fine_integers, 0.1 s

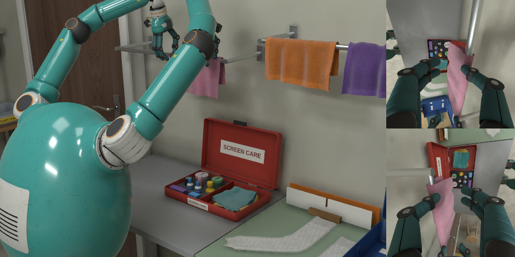R 522 -98 552, 26 0 -96, -96 -1 -26, 39, tips 0 -29 146, 12 28 147, -12 28 147. L 523 96 554, 26 -1 -97, 97 0 26, 39, tips 0 29 146, 12 -27 147, -12 -28 147. Base. Camera -761 -1204 846, 70 65 -31, 67 -74 -4
52178,-9781,55228,-20852,20714,-2785,3939,0,-2864,14566,1151,2766,14666,-1151,2804,14710,52261,9618,55394,20783,20767,2648,3880,0,2855,14557,1151,-2716,14712,-1152,-2753,14672,0,0,0

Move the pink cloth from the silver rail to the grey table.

52164,-9870,55178,-20845,20725,-2769,3956,0,-2855,14566,1151,2753,14662,-1151,2815,14704,52270,9586,55280,20787,20775,2633,3884,0,2885,14562,1151,-2732,14709,-1151,-2770,14669,3,-6,0
